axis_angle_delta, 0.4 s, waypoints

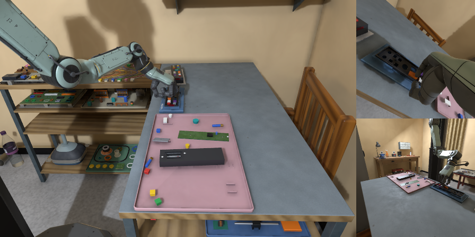R 589 381 831, 1 0 -100, 97 -26 1, 6, tips 22 39 128, 24 74 131, 8 53 89, -14 48 79. Camera 433 -659 1359, 17 84 -52, 98 -22 -3

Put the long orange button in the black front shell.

position: 0.0 0.0 -0.9; rotation: 0.07 0.98 -0.17 0.2; gripper: 0.6; thumb: 0.0 0.0 0.0; index: 0.0 0.0 0.0; middle: 0.0 0.0 0.0; ring: 0.0 0.0 0.0
